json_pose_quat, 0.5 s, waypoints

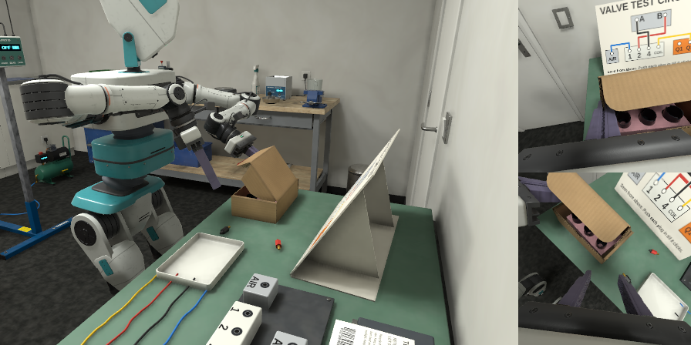R 440 -152 116, 37 14 -92, 59 -80 12, 62. L 539 83 91, 85 -1 -52, -2 -100 -1, 2. Base. Camera 913 -985 479, -35 87 -33, 93 37 0
{"right": {"position": [0.440, -0.152, 0.116], "rotation": [0.006, -0.927, -0.315, -0.204], "gripper": 0.062}, "left": {"position": [0.539, 0.083, 0.091], "rotation": [0.001, -0.872, 0.013, -0.490], "gripper": 0.002}, "base": [0.000, 0.000, 0.000]}

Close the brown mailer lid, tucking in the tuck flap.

{"right": {"position": [0.480, -0.111, 0.201], "rotation": [0.002, -0.824, -0.560, -0.083]}, "left": {"rotation": [0.003, -0.870, 0.012, -0.492], "gripper": 0.000}}
